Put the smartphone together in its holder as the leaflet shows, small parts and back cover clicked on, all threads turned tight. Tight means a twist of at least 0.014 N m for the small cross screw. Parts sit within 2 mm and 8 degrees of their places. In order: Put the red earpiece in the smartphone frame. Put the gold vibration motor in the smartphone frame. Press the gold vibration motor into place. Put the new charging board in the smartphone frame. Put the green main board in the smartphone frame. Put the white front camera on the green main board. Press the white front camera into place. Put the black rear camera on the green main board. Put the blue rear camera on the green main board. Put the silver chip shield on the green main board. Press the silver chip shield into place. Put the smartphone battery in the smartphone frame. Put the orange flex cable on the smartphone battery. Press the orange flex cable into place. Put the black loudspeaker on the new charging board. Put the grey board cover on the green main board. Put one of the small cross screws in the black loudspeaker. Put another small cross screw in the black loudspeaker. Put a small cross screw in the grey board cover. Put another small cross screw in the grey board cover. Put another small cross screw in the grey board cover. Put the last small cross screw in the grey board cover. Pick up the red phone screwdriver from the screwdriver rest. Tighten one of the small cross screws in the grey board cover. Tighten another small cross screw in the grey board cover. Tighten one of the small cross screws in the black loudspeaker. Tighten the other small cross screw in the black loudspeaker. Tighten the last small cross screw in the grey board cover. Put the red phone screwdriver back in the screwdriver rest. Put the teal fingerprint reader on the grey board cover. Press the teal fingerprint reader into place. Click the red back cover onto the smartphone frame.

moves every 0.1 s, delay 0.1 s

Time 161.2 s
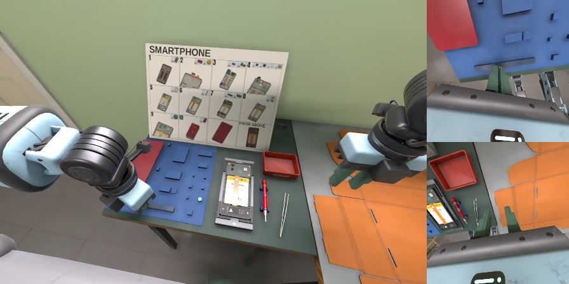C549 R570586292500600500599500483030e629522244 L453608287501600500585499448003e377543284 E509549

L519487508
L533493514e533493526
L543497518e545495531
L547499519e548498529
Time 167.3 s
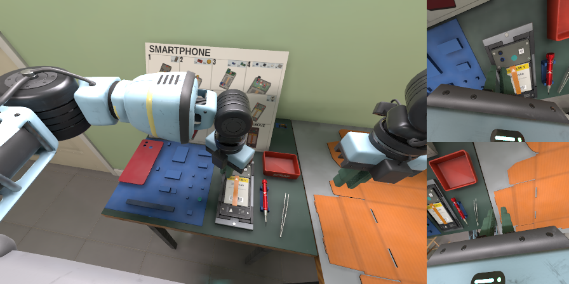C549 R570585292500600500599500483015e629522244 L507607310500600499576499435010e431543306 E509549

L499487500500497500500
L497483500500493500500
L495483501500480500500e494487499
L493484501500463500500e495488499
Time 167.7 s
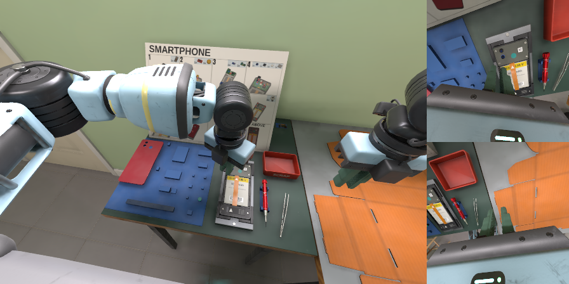C549 R570585292500600500599500483015e629522244 L507602310500600499579499439010e430541306 E509549

L492486501500452500500e493490499
L491488502499448500500e492492499
L490487502500448500500e490489498
L490487501500448500500e490489498
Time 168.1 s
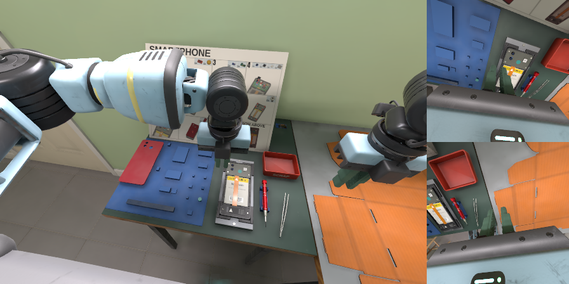C549 R570586292500600500599500483015e629522244 L503596311500600499600500500010e427536306 E509549

L491489502500447500500e491490498
L493491501499447500500
L494490501499448500500
L493492501500448501500e495491499
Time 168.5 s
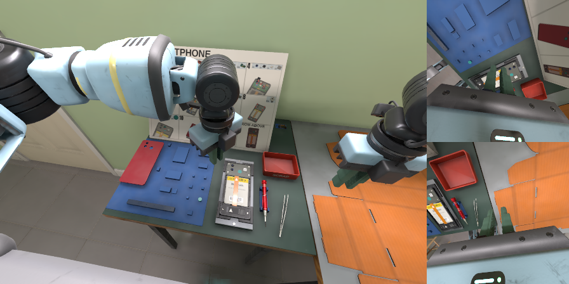C549 R570587292500600500599500483015e629522244 L500592312501600499570500571010e423533305 E509549

R488502497 L494491502500448501500e495489498
R468506492 L494491501500447500500e493489497
R453508489 L493492501500447500500e493489497
R449510487 L493494501500448500500e495493498
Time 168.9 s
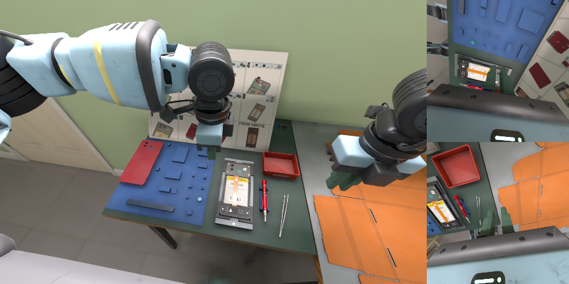C549 R563587290500600500599500483015e626521248 L497587312500600499500501600010e420528304 E509549

R450513488 L495493502500448500500e496493498
R453519488 L496495501500448500500e495491497
R460522489 L496495501500448500500e497490497
R470521493 L497494500500447500500e497490497
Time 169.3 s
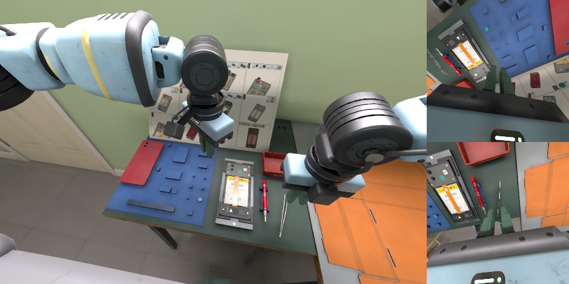C549 R542593285501600500599499483015e613519263 L494585313500600499429500570010e419525303 E509549

R480520495 L497494500500447499500e498490497
R487518497 L496496501500448500500e497491497
R493512498 L497496501500460500500e496492497
R497505500 L499498500500480500500
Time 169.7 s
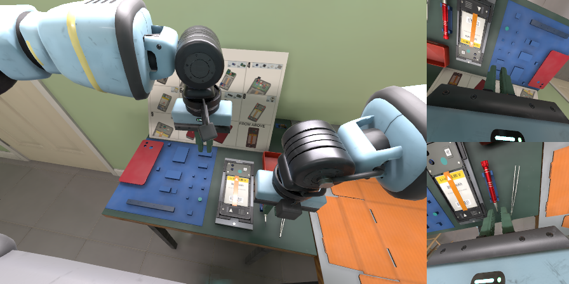C549 R532603283501600500599499483015e603523272 L493582313500600499400500491010e417519302 E509549

hold
R500500500
hold
hold
R500509500
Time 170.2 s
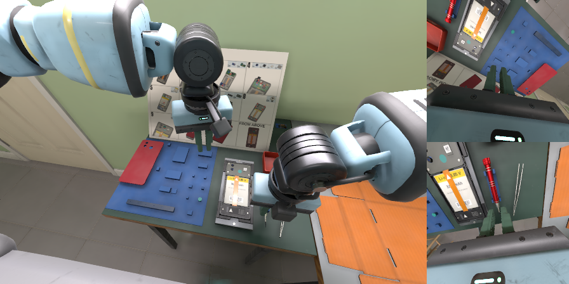C549 R531603283500600500599500483015e603523272 L492582313500600499402500481010e417519301 E509549

R500517500
R501516500
R500510500
R500507500
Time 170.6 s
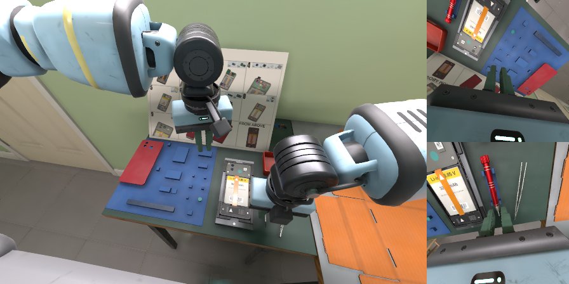C549 R531608282500600500599500483015e602526273 L492582313500600499402500482010e417519301 E509549

R500506500
R500504500
hold
hold
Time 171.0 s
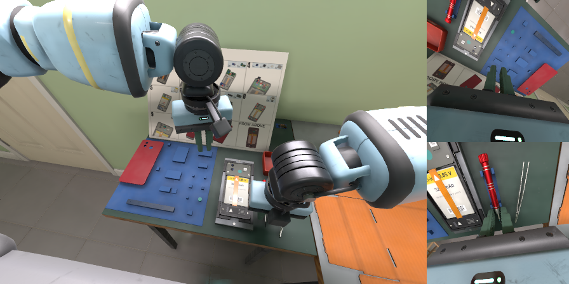C549 R531611282500600500599500483015e602528274 L492582313500600499402500482010e417519301 E509549

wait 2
R500500500499500500485 L500500500500500500520
hold
R500500500500500500500
hold
